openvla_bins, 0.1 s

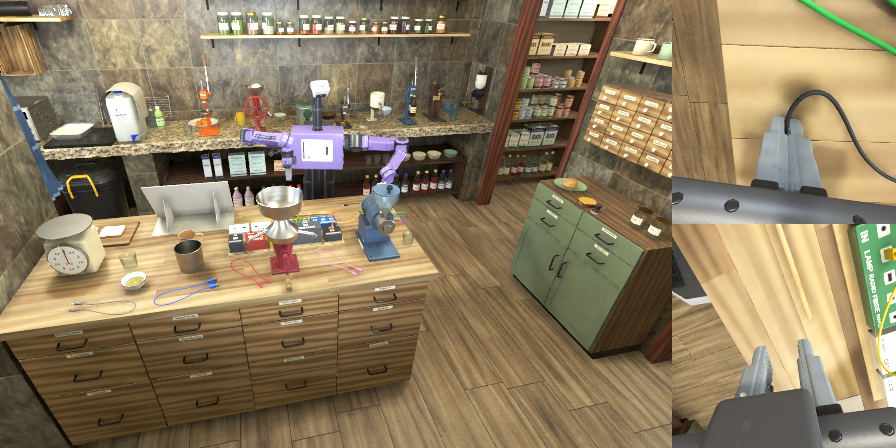R -258 -260 2090, 1 85 53, 3 53 -85, 27. L 294 -115 2293, -2 84 54, -100 2 -7, 3. Base. Camera 1128, 1 -85 -53

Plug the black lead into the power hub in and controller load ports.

128 128 128 128 128 128 73 131 132 121 128 128 128 0 128 128 128
